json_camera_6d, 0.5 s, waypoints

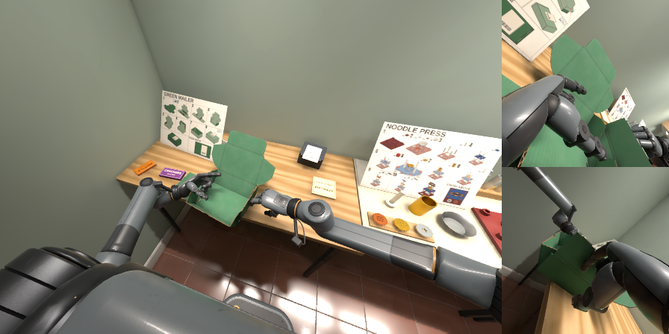R 35 151 626, -35 36 87, -77 -63 -5, 30, tips 17 14 123, 26 78 125, 6 44 75, -13 40 67. L -156 78 681, 96 19 -21, -28 65 -71, 71, tips 18 13 122, 29 -105 124, 6 -44 75, -13 -40 67. Head 18 47. Camera 1453, 0 -68 -73
{"right": {"position": [0.035, 0.151, 0.626], "rotation": [-0.532, 0.685, -0.498, -0.771, -0.635, -0.049], "gripper": 0.030, "thumb": [0.017, 0.014, 0.123], "index": [0.026, 0.078, 0.125], "middle": [0.006, 0.044, 0.075], "ring": [-0.013, 0.040, 0.067]}, "left": {"position": [-0.156, 0.078, 0.681], "rotation": [0.004, -0.739, -0.674, -0.282, 0.646, -0.709], "gripper": 0.071, "thumb": [0.018, 0.013, 0.122], "index": [0.029, -0.105, 0.124], "middle": [0.006, -0.044, 0.075], "ring": [-0.013, -0.040, 0.067]}, "head": [0.312, 0.820]}

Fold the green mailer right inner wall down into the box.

{"right": {"position": [0.035, 0.151, 0.626], "rotation": [-0.532, 0.685, -0.498, -0.771, -0.635, -0.049], "gripper": 0.030, "thumb": [0.017, 0.015, 0.123], "index": [0.026, 0.078, 0.125], "middle": [0.006, 0.044, 0.074], "ring": [-0.013, 0.041, 0.066]}, "left": {"position": [-0.187, 0.043, 0.673], "rotation": [0.156, -0.689, -0.708, -0.369, 0.624, -0.688], "gripper": 0.071, "thumb": [0.017, 0.012, 0.122], "index": [0.029, -0.105, 0.123], "middle": [0.006, -0.044, 0.075], "ring": [-0.013, -0.040, 0.066]}, "head": [0.312, 0.820]}
